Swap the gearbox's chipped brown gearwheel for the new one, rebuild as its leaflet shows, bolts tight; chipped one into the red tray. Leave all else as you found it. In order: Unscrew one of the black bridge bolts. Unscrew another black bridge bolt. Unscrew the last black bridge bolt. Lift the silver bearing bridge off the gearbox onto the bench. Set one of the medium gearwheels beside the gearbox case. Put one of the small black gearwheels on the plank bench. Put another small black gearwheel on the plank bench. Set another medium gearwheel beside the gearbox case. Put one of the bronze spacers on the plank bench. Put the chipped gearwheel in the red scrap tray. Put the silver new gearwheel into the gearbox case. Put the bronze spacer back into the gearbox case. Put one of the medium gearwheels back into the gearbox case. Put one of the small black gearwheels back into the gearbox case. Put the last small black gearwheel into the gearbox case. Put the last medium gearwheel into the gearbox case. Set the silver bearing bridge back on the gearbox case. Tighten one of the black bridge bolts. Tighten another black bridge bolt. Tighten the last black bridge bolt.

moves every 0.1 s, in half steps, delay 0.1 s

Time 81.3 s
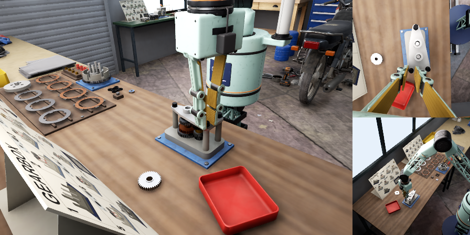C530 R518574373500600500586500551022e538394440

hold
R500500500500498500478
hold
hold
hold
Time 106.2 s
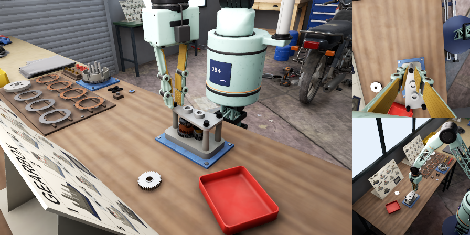C530 R498574402500600500589500545022e525387455

R500500500500586500500
R500500500500586500500
R500500500500570500500
R500500500500536500500
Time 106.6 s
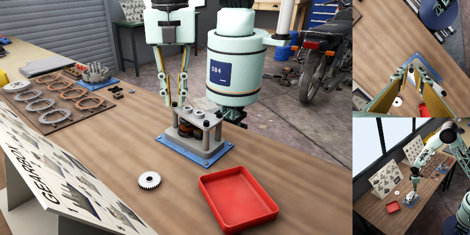C530 R498574402500600500599500485022e525387455

R500500500500510500500
hold
R500500500500500500478
hold
hold
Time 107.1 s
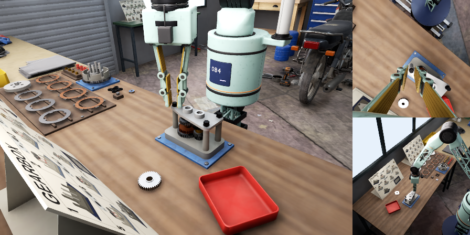C530 R498574402500600500597500476022e525387455

hold
hold
hold
hold
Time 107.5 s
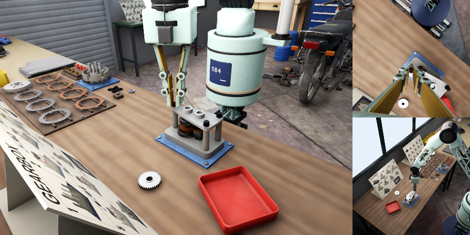C530 R498574402500600500597500476012e524387455

hold
R500500500500464502500
R500500500500430502500
R500500500500414500500
R500500500500414500500
